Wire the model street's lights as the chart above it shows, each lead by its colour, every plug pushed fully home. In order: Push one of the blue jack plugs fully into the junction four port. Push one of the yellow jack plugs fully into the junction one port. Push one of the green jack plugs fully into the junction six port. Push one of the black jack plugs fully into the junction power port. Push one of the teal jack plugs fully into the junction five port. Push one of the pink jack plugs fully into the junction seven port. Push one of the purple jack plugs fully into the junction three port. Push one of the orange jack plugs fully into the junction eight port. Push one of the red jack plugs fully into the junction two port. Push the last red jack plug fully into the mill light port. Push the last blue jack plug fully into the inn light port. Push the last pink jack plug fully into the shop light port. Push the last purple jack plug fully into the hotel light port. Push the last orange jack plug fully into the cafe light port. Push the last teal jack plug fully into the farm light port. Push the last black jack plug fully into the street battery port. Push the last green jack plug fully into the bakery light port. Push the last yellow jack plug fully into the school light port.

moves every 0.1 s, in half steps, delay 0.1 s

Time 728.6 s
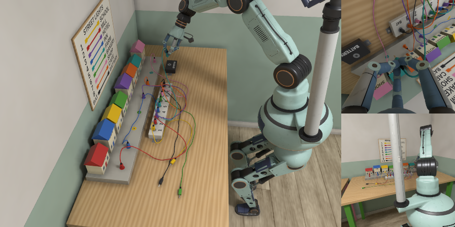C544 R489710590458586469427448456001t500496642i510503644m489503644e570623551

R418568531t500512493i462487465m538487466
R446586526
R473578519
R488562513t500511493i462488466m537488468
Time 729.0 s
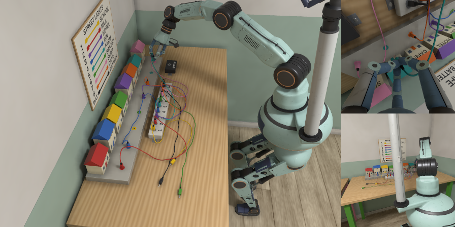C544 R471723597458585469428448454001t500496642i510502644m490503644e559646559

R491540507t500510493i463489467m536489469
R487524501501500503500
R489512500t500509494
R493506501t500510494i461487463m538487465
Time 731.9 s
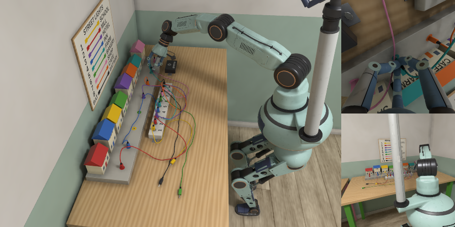C544 R468742599457585469429447454000t500498641i511502645m490503644e555660563

hold
hold
R500502500502500496500
R500500500506500492500t500510493i474489481m525488482
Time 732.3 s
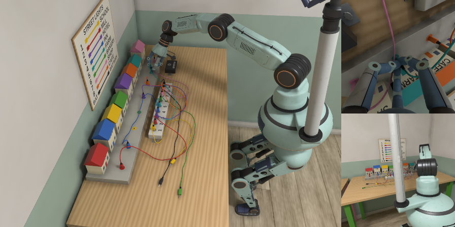C544 R468742599457585470429447454000t500498641i511502645m490503644e555659563

R499500497510500487500t500496501i491498495m509498495
R497500497512500481500t500485505i504506501m496505502
R497500497515502478500t500484505i506507502m494507502
R495500496518502477500t500487504i506508502m494507502
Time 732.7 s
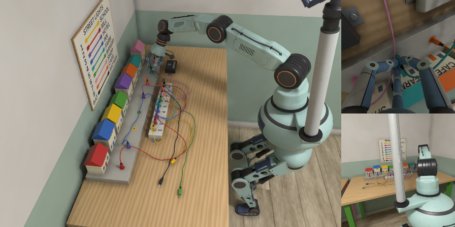C544 R468742599467591477423460450010t500488644i513505645m487506645e553661560

R492496493515502478500t500495501
R492496494514502482500t500499500i501502500m499501500
R493500495510500487500t500501500i499500500
R496500498i499499500
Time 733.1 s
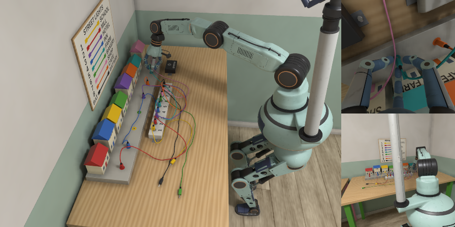C544 R466741598481597488418477448024t500480647i517511647m483510647e549666557

hold
hold
hold
R498484499t500505500i495497500m504497500
R497468501503498499500
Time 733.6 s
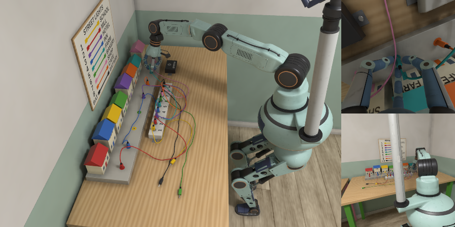C544 R466741598482598488418479447023t500481647i517510647m483510646e549669556

R499476502t500505500i495497500m504497500
R500492500500500500500t500505500i495497500m504497500
R500500500t500505500m504498500
Rt500501499i498499499m501499499
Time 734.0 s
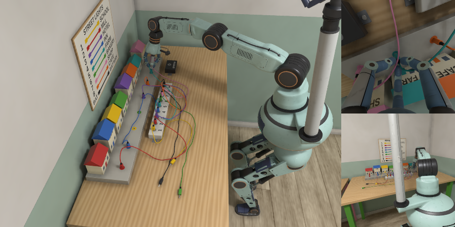C544 R466737598483598489418480446011t500487647i511507647m488507647e549668556

R500504500t500506497i491495495m508496496
R500506500t500507497i491494495m508495496
R500510500i491495495m508496496
R502514501t500509496i488493493m510494494
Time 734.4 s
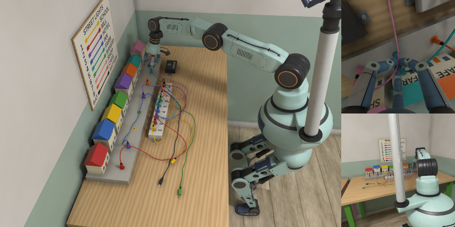C544 R466737598483598489418479447003t500491646i508505646m492505645e549668556

R502516501i487492492m511493493
R500520500t500509495
R500522500i487491492m512493493
R501524498t500509495i486491491
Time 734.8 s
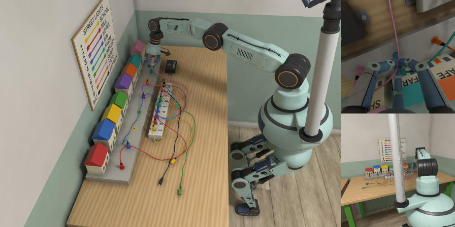C544 R466738598482598489418479446002t500492645i507505646m492505645e549668556

R502520501
hold
R501518503
R500518504t500509495m513492492
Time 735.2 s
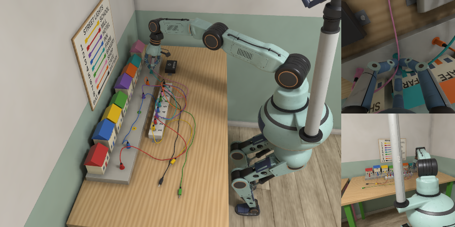C544 R466739598482598489418479447002t500493645i507506646m492505645e549667556

R498518504
R497518501
Rt500510495i485490491
hold
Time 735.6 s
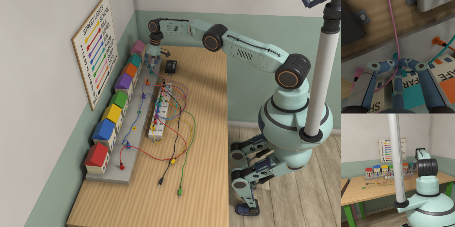C544 R466739598482598489418479446002t500493645i508506646m492505645e549669556

hold
R500508500t500508495i487491491m511493493
R500500500t500499498i496497496m503498497
R500496500t500489501i507503500m492504501
Rt500486502i511506501m489506502
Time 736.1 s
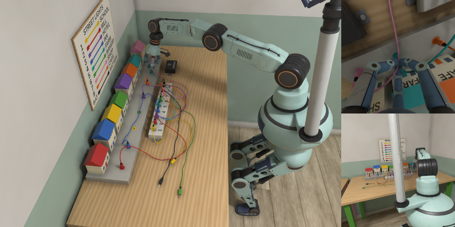C544 R466739598483598489418479447002t500492645i508505645m492505645e548669556

R500494500t500487502i512506502m489506502
R500498500t500494500i507504501m494503501
Rt500499500
R500500500
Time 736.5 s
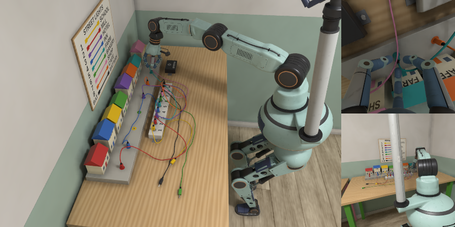C544 R466738598483598489418479447028t500477646i519511647m481511646e549668556

R502496501
R507482499
R514464497
R521440491499502497500
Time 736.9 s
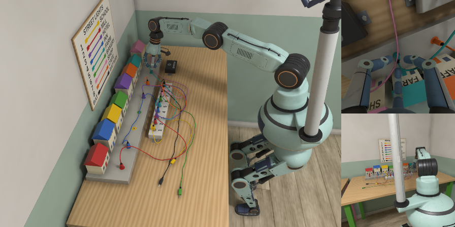C544 R467737598483598489418479447029t500478647i519511646m481511646e549665556

R528422479497506497500
R535426447493516491500
R541442415487528484500
R539462395484534481500
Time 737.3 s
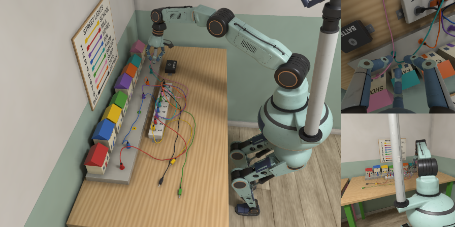C544 R473722592485598488414481452029t500478647i519511646m481511646e553646551

R537476390483536478500
R537484390482538475500
R536484391482540475500
R537484394481540477500
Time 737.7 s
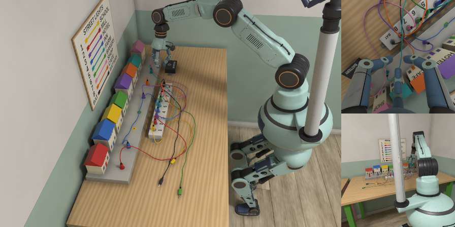C544 R482716568495598479403491480029t500478647i519511646m481511646e557629540

R536486396479540476500
R535488400480540475500
R531490403480540475500
R525492402479542476500
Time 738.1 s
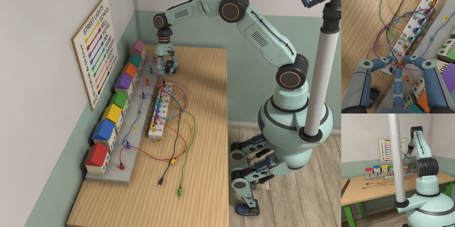C544 R490712545503594466401507510029t500478647i519511646m481511646e560620531

R521496403479542476500
R514504402480540475500
R508508402482540475500
R501512403481540477500
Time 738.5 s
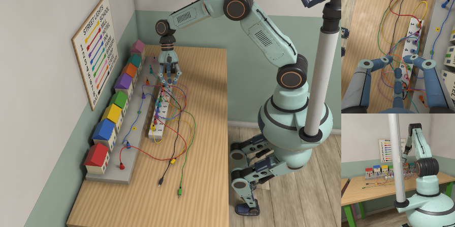C544 R495711523507588452412528538029t500478647i519511646m481511646e563616525

R499516402481542477500
R496518403481542477500
R495518403481540479500
R495520401481540479500
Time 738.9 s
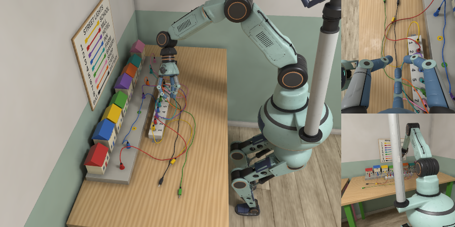C544 R495714501505579439434548558029t500478647i519511646m481511646e562615520

R495520396481542477500
R496520394481542477500
R497520393481542477500
R494522387481542477500
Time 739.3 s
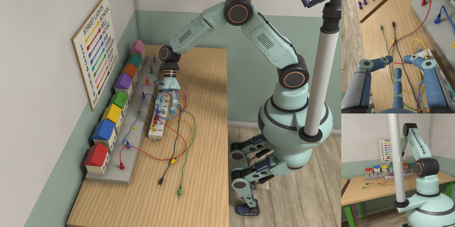C544 R494718478497570429463565566029t500478647i519511646m481511646e560616514

R494524383481540479500
R496526384482538480500
R496532388484536481500
R497550402487532484500
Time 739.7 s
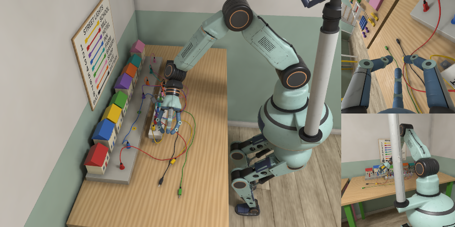C544 R493722453486562423495577563029t500478647i519511646m481511646e558617505

R496568425488526487500
R498568458492518493500
R498556484496510498500
R500538489498504499500
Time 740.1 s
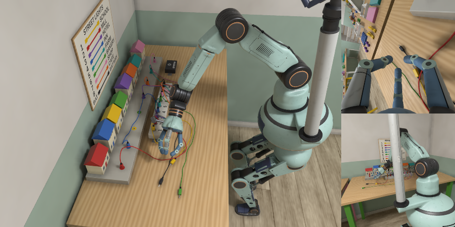C544 R492735437477558422515582556029t500478647i519511646m481511646e552625497

R501522487
R502512490
R500506494
hold
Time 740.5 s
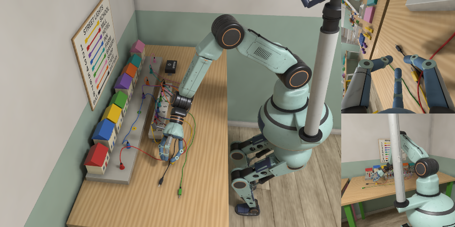C544 R492740434476557422517582555029t500478647i519511646m481511646e549629495

hold
hold
R493508480t500502499i498498499m502499499
R487516458500502500500t500506498i493496497m507496497
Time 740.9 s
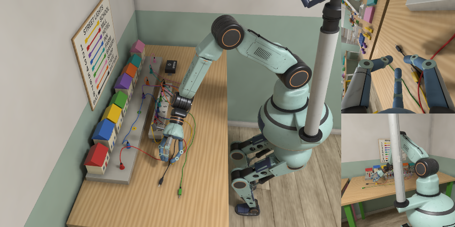C544 R492741433476557422517582555029t500478647i519511646m481511646e549629495

R484518450t500502499i498499499m502499499
R483518452500504500500t500505499i494497498m506497498
R485518453t500497501i503502502m497502502
R486518455
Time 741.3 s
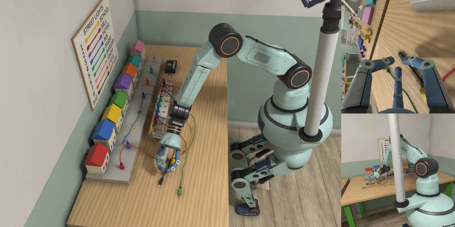C544 R488745423475557422518582554017t500483645i514508644m486508644e547634489

R489520469500502500500
R495522487m498501501
R498520499
R499516502
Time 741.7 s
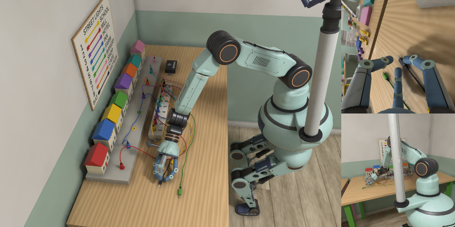C544 R486750417475557422519582554026t500479646i518511646m482510647e545639484

R500508500
hold
R500502500
Rm499501500
Rt500504500i496498500m504498500
R500504500
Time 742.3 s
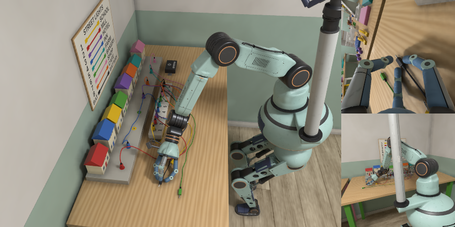C544 R486751417474557422518582554025t500479646i518510646m482510646e544641484

R501506498t500504500i496498500m504498500
R500504500t500504500i496499500m505499500
R502504501t500504500i496499500m504499500
Rt500504500i496499500m504499500
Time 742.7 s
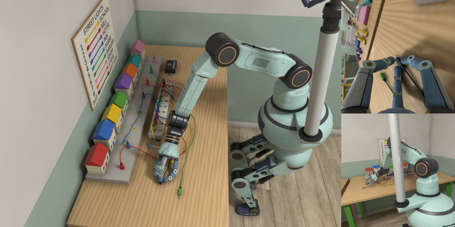C544 R487752417474557422518582554015t500484646i514507646m486506646e544641484

R500504500t500504500i500502500m500502500
Rt500500501i498501500m502501500
R500502500t500506496i489496494m511496494
R500496500t500516490i477489485m524489484
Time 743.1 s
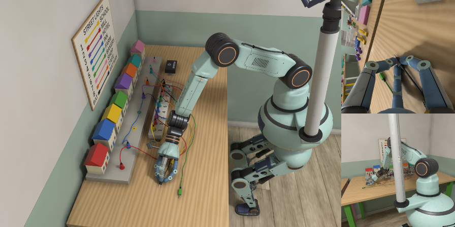C544 R487752417474557422518582554010t500488646i513505646m487505646e544641484

R498488499t500524483i467483472m533483472
R500474500t500522484i463483467m536483467
R500464500m536483467
R500460500t500519486m536484467
